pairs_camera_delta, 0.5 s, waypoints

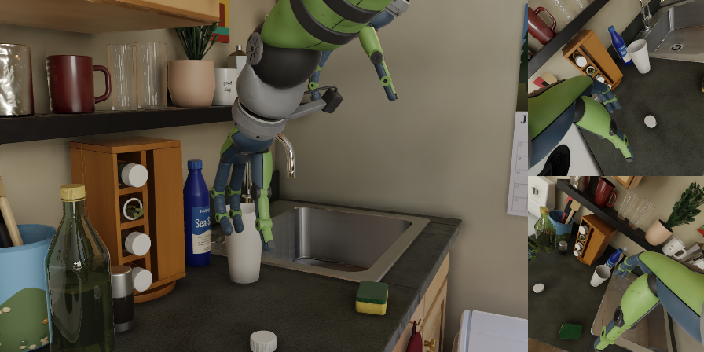R 157 -144 864, 0 98 17, -87 -8 48, 118, tips 15 -28 141, 23 110 144, 6 110 144. L -22 73 659, 0 99 16, 53 14 -84, 75, tips 15 11 144, 23 -79 144, 6 -80 144. Camera 388, 0 -98 -17

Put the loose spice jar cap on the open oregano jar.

R: position x=+0 y=+0 z=+0 | L: position x=+19 y=+97 z=+70 rotation rx=+0.8 ry=+23.0 rz=+4.1 grip=-18 thumb thumb_x=+0 thumb_y=-14 thumb_z=+2 index index_x=+0 index_y=+5 index_z=+0 middle middle_x=+0 middle_y=+3 middle_z=+0
